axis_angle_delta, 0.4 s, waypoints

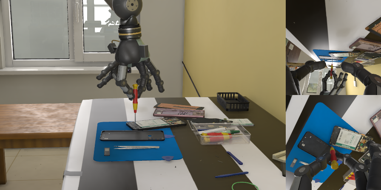R 349 35 806, 8 3 -100, 75 65 8, 5, tips 0 -13 144, 23 78 145, 0 11 146, -23 78 145. L 347 263 785, 0 -71 -70, 100 0 0, 29, tips 0 25 129, 23 -102 129, 0 -22 131, -23 -103 129. Base. Camera 307 -1061 1051, 6 97 -22, 100 -6 0

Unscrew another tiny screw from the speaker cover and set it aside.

right position: -0.3 -0.1 -0.1; rotation: -0.01 0.01 -1.00 8.0; gripper: 0.0; thumb: 0.0 1.9 -1.0; index: 0.0 0.0 -0.1; middle: 0.0 -2.9 -1.6; ring: 0.0 0.0 0.0
left position: 0.0 0.0 0.0; rotation: 0.99 0.08 0.09 0.1; gripper: 2.9; thumb: 0.0 0.1 0.0; index: 0.0 0.0 0.0; middle: 0.0 0.0 0.0; ring: 0.0 0.1 0.1
